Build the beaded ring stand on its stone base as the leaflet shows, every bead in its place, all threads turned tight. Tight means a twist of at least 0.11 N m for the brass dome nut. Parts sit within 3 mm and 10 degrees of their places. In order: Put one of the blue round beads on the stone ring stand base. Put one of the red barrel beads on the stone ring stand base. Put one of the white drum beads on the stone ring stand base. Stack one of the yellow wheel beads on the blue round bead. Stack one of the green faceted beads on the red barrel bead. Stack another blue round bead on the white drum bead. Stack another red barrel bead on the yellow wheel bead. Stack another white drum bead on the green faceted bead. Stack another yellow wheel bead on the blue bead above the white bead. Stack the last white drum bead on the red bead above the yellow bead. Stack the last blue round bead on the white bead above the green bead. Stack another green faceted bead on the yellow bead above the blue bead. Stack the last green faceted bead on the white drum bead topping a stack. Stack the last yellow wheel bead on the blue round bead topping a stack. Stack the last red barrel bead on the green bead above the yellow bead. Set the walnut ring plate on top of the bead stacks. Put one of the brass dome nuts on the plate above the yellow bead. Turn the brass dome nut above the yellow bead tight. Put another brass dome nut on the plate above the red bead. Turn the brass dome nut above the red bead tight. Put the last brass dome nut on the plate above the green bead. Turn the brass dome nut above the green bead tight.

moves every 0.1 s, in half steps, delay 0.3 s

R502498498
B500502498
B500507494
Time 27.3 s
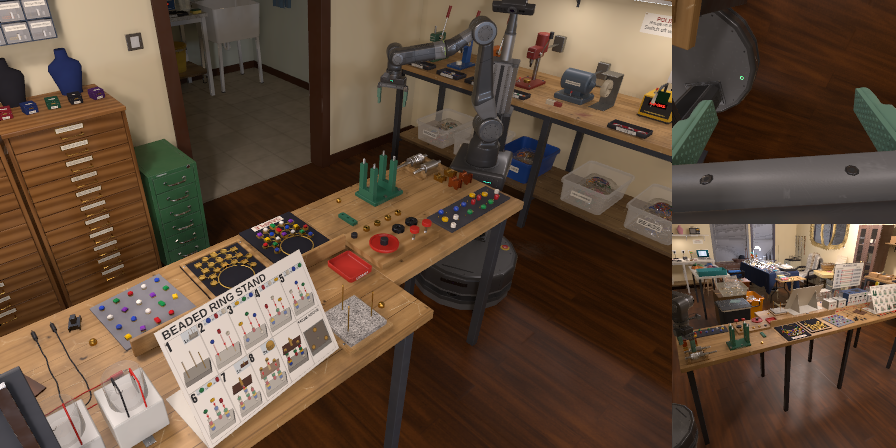C535 R565713807500600500408500540110e651626790

B500514488
R504498498 B501520482
B502527476
B502533471
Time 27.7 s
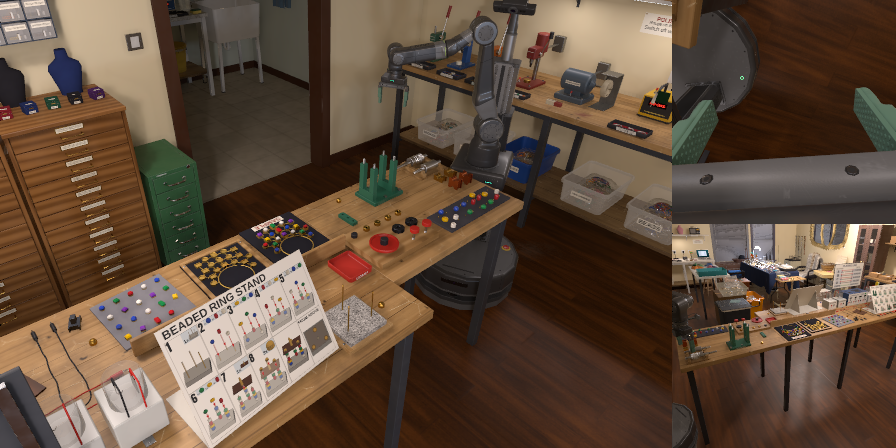C535 R567713808500600500409500542110e654626790

B502539466
B502545461
B503550456
B504554452
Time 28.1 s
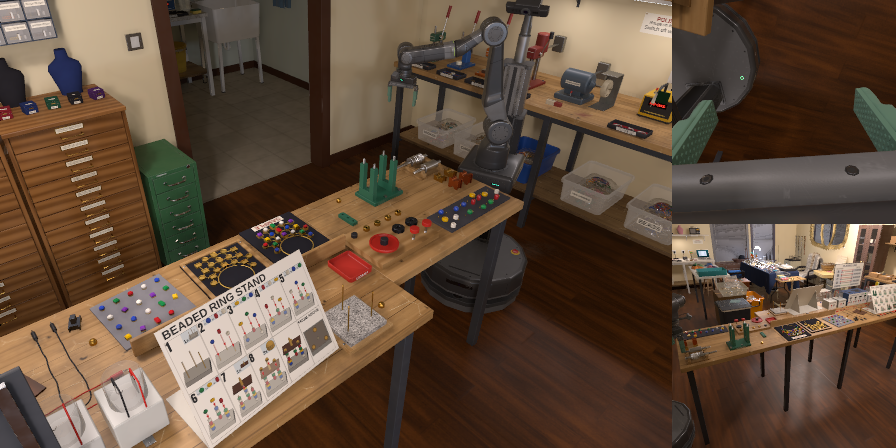C535 R581713811500600500413500550110e666626786

B504558448
B505561445
B505565442
B505567440
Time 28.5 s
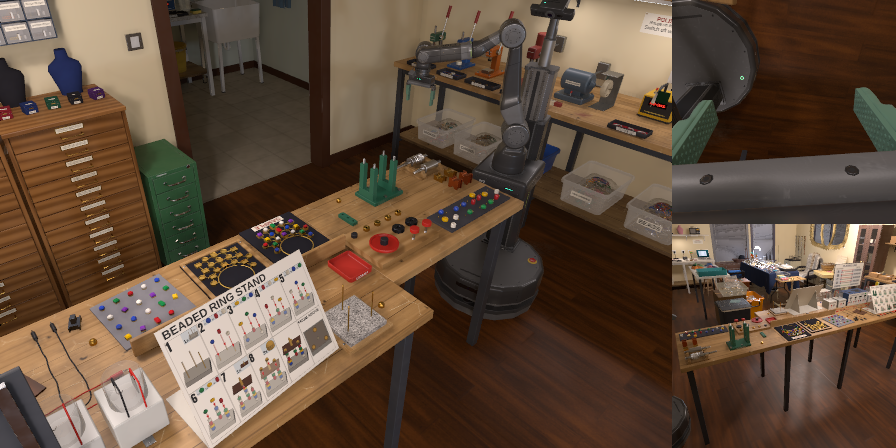C535 R604713814500600500421500562110e684626777

B505569439
B506570438
R500500498 B506571437
B506570437
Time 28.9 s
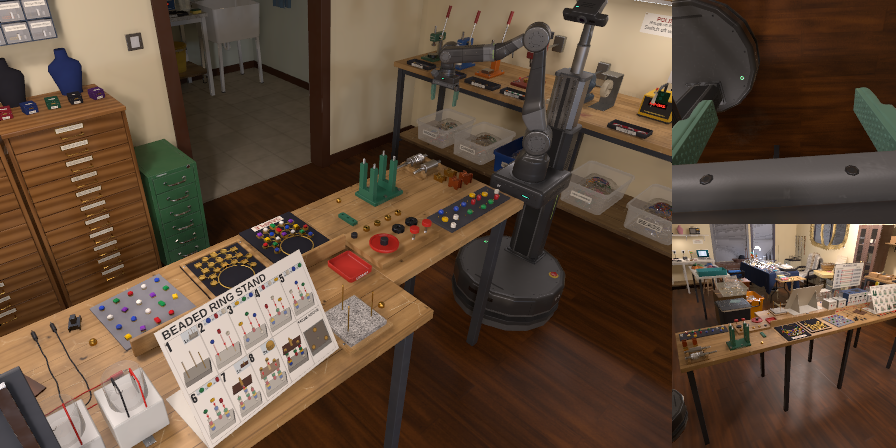C535 R633713813500600500434500575110e705626762

B506569438
B505568440
B505566442
B505563444
